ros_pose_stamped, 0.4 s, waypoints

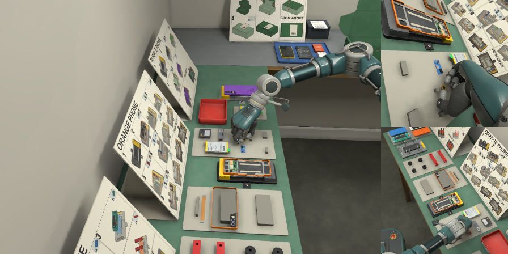R 555 -231 -4, 6 -3 -100, 53 85 1, 7, tips 18 31 106, 18 63 108, 6 44 74, -10 40 66, -22 39 59. Base. Camera 379 825 833, 27 -76 -59, -94 -33 -2
pose: {position: {x: 0.5547, y: -0.2311, z: -0.0038}, orientation: {x: 0.277, y: 0.960, z: -0.005, w: 0.035}}
gripper: {position: 0.0074}
thumb: {thumb_x: 0.0176, thumb_y: 0.0309, thumb_z: 0.1065}
index: {index_x: 0.0182, index_y: 0.0629, index_z: 0.1077}
middle: {middle_x: 0.0064, middle_y: 0.0436, middle_z: 0.0744}
ring: {ring_x: -0.0102, ring_y: 0.0402, ring_z: 0.0664}
little: {little_x: -0.0216, little_y: 0.0389, little_z: 0.0594}
base: {forward: 0.0000, left: 0.0000, turn_left: 0.000}

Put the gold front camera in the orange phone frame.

pose: {position: {x: 0.5546, y: -0.2313, z: -0.0041}, orientation: {x: 0.277, y: 0.960, z: -0.006, w: 0.035}}
gripper: {position: 0.0000}
thumb: {thumb_x: 0.0176, thumb_y: 0.0358, thumb_z: 0.1065}
index: {index_x: 0.0192, index_y: 0.0542, index_z: 0.1077}
middle: {middle_x: 0.0055, middle_y: 0.0437, middle_z: 0.0741}
ring: {ring_x: -0.0102, ring_y: 0.0403, ring_z: 0.0667}
little: {little_x: -0.0209, little_y: 0.0387, little_z: 0.0591}
base: {forward: 0.0001, left: 0.0001, turn_left: 0.000}
